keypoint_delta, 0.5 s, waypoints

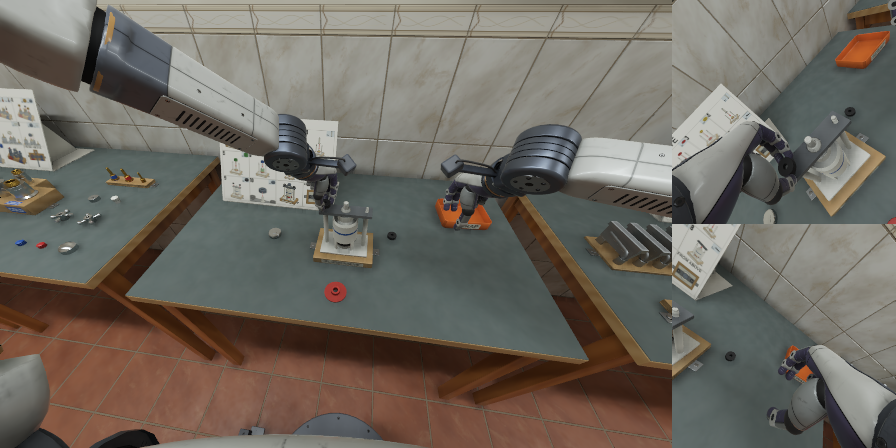R 273 349 381, 0 100 0, 13 0 99, 49, tips 15 15 124, 24 79 125, 6 79 125, -10 40 66, -22 39 59. L -27 362 442, 1 100 0, -38 0 -93, 20, tips 14 -28 124, 24 -62 126, 6 -64 125, -10 -42 56, -22 -41 51. Base. Head 3 45. Camera 541, 0 70 71, 100 0 0

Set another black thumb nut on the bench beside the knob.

R499500500500500495501500504t500500500i500500500m500501500r500499499l501500500 L499500498527500517468500487t503489497i498510497m500507497r500500500l500499499 B500500500 E499500
